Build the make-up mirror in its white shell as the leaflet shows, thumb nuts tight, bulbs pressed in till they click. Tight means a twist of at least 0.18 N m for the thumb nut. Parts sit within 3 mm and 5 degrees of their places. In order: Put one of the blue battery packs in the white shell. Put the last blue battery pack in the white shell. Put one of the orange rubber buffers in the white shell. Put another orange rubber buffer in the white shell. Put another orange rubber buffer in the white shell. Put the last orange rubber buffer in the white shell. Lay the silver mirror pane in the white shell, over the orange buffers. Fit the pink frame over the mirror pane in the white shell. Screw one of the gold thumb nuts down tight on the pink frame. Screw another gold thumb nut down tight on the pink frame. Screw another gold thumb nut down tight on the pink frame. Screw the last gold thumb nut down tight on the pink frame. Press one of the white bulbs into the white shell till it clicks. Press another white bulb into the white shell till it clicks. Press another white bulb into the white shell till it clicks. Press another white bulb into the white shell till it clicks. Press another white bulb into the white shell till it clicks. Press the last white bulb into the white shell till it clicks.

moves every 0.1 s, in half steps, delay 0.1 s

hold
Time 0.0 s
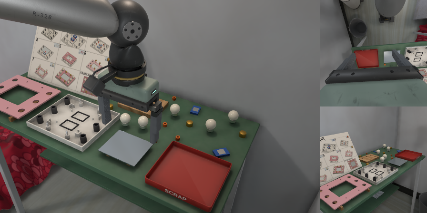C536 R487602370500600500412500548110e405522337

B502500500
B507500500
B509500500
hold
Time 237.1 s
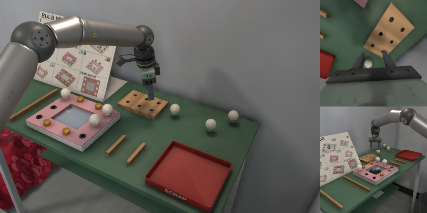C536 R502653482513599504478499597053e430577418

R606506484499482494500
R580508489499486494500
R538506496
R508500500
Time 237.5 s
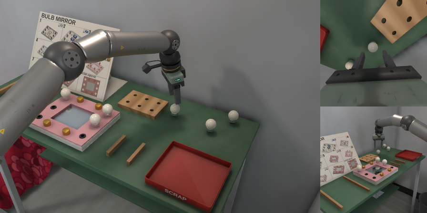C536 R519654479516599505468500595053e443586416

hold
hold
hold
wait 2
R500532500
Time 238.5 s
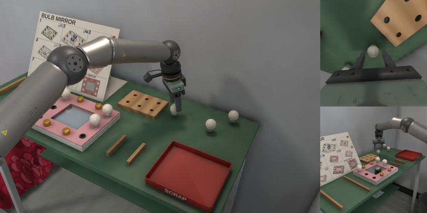C536 R519666479516598505468500595053e443590418

hold
hold
R500498500500500500472
hold
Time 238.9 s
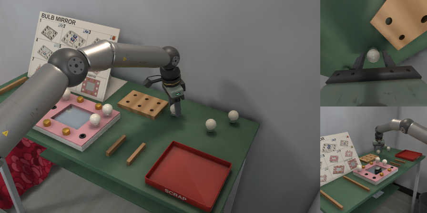C536 R519668480516598505468500595053e443591418

hold
hold
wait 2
R500492500
R496480499
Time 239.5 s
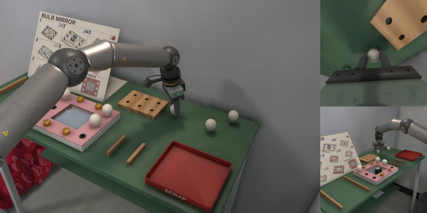C536 R519667480516598505468500595036e443591418

R480450500e476468499
R457428501e453444498
R418434501
R388456498
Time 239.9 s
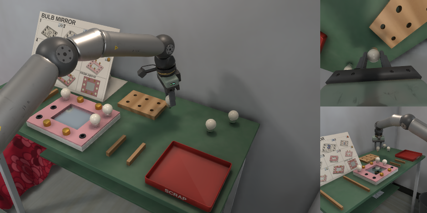C536 R509655479517598506468500595036e433578417

R371476501
R369488500500498500500
R369494500
R367496500
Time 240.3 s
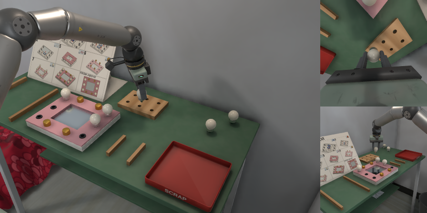C536 R480651479517598507467499594036e412563413

R367498500498500502500
R367496500e417470478
R369496500
R369496500
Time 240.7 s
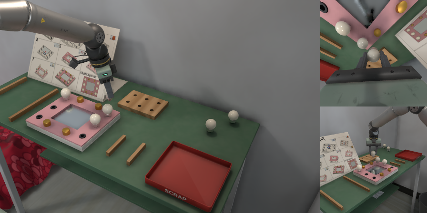C536 R450650479517598506467500594036e394555408

R369496500500498500500
R367498500
R369502500
R373510501
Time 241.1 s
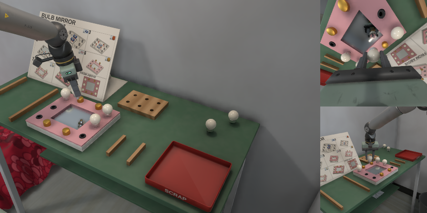C536 R421650479517598507466499594036e379551401

R396530500
R426544500
R461532500
hold
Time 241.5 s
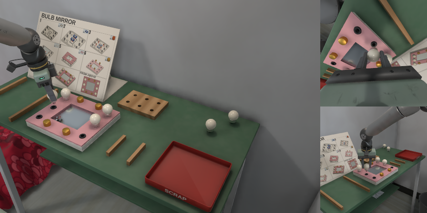C536 R403657479517598506466500594036e371553400

R500500500
hold
hold
hold
hold
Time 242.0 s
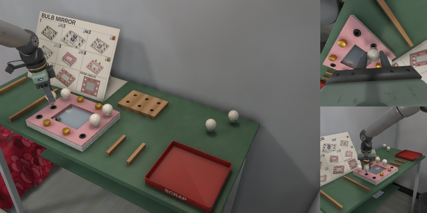C536 R403657479516598506466500594036e371553400

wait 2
R502512500e494508507
R502522500e494512511
R500524500e497510512
R500520500e500508510
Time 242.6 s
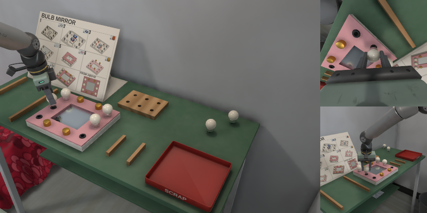C536 R404661479517598506466500594036e370555402

R500520500e500508508
R500518500e498508508
R500510500e499506506
hold
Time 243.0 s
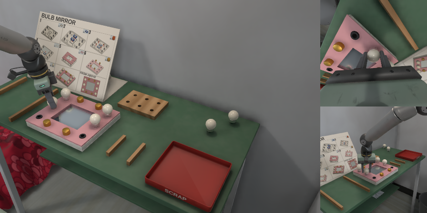C536 R404663479517598506466500594036e370556403

hold
R500500500500500500500
hold
hold
hold
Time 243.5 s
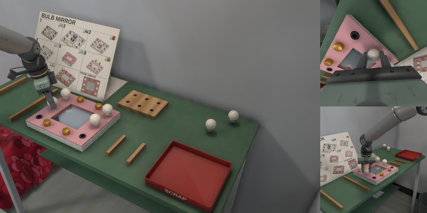C536 R404663479517598506466500594036e370556403

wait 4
R500500500500500500514
R500500500500500500510
hold
hold
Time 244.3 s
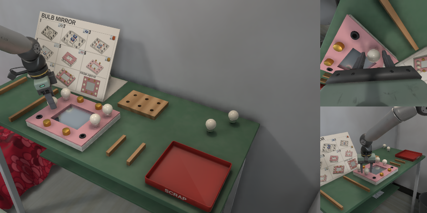C536 R404663479517598506466500594046e370556403

R500494500
R500472500
R511450498500498500507
R542448493
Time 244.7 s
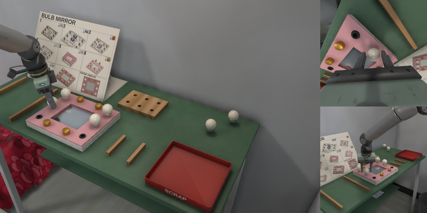C536 R404659479517598506466500594046e371554401

R580458489500498498500
R608476484502496498500
R621494481502496498500
R627500480500496498500
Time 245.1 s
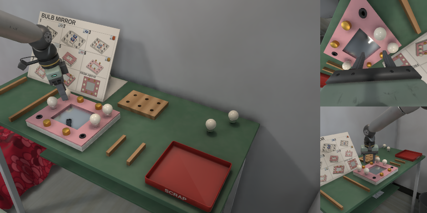C536 R423651476517598507464499593053e382550400

R625502482501496496500
R625502482501496496500
R625502482501496496500
R627500480503496497500e560512515
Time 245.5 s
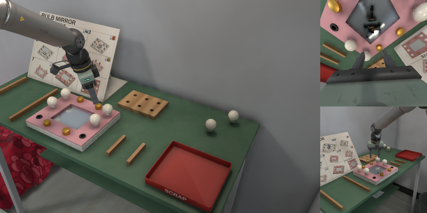C536 R451652472519598508461500592053e396551403

R625500480502496498500
R625502482500496498500
R627502482501496496500
R625500480503496497500
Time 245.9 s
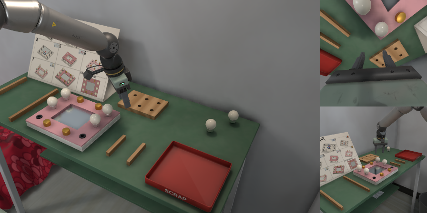C536 R480652468520597510458500591053e411555406

R625500480503496497500
R627502480501496496500
R625502482501496496500
R625502482503496497500
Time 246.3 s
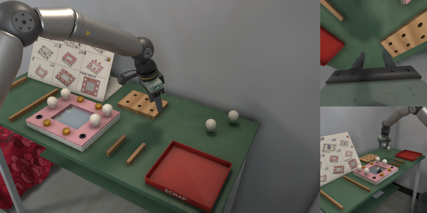C536 R508652464522597511455500589053e430563407

R625502482503496497500
R627502480503496497500
R623502482503496497500
R608504482501496496500
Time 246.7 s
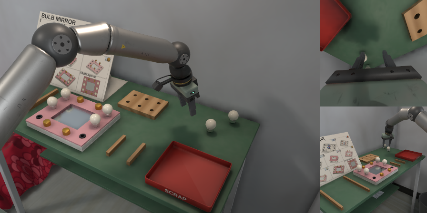C536 R536653460524596513452500588053e450577405

R583508487501496496500
R544506493
hold
R500498502
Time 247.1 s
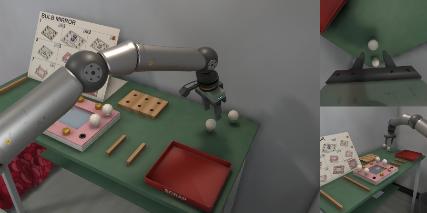C536 R551654458525596514450500587053e459586403

hold
hold
hold
hold
R502532500
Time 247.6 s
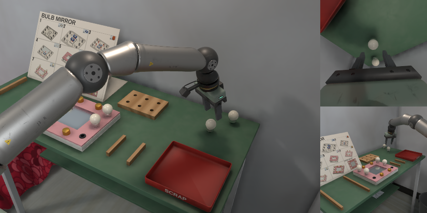C536 R551654458526596515450500587053e459585403

R502562500
R500566500
R500550500e500522510
R500530500
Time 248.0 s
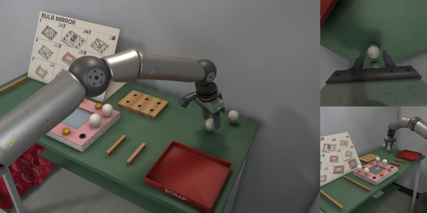C536 R551666458526596514450500587053e460590405

R500510500
hold
R500500500500500500472
hold
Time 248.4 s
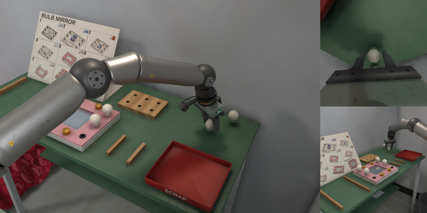C536 R551668458526596515450500587048e460591405

hold
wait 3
R500492500
R494482499
R470472496
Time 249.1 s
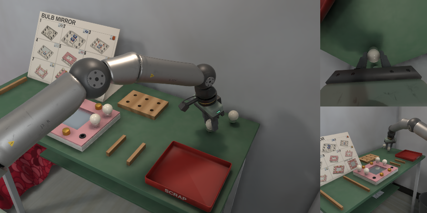C536 R551667457526596515450500587036e459589405

R439466491500498500500
R407470486
R387482482500496502500
R379488480
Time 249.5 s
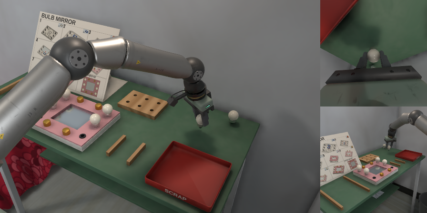C536 R535660455526595516449500586036e444569404

R379490480498496502500
R377490482
R379490480500496502500
R378490480500496502500
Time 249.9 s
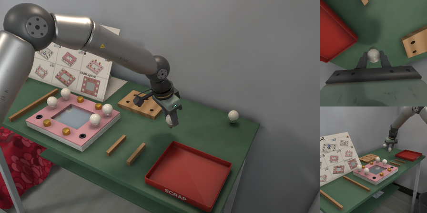C536 R508658450525596516446500584036e426553398

R379492480e420452474
R379492482498498500500
R379490482498496500500
R379490482500496502500
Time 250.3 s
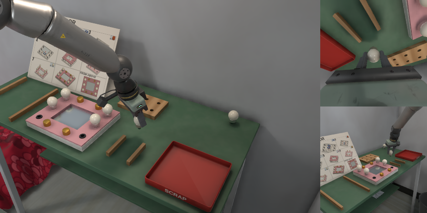C536 R481656446525596517444500583036e408543391

R379490482500496502500
R379492480
R383496481498496500500
R401508485
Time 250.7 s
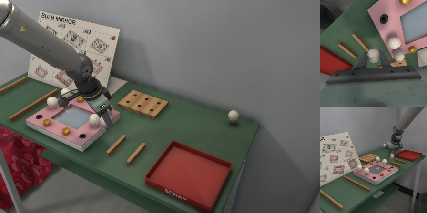C536 R454654441524596517442500581036e395536379

R424518490500498500500
R458516495
hold
R500500500500500502500
